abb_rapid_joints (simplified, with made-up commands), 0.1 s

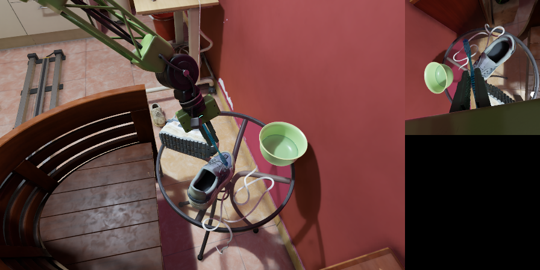R joints 1 46 88 -43 27 -73, 1046 -93 851, 40 -32 -86, -89 -35 -29, 10. Torso joints 514. Base. Camera 984 -539 1470, 4 61 -79, 100 -5 1
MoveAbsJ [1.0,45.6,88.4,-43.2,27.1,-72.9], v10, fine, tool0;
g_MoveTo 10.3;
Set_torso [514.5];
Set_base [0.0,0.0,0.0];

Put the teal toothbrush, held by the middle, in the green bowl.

MoveAbsJ [0.7,48.8,80.5,-32.3,27.7,-80.0], v500, fine, tool0;
g_MoveTo 6.7;
Set_base [0.0,0.2,0.0];
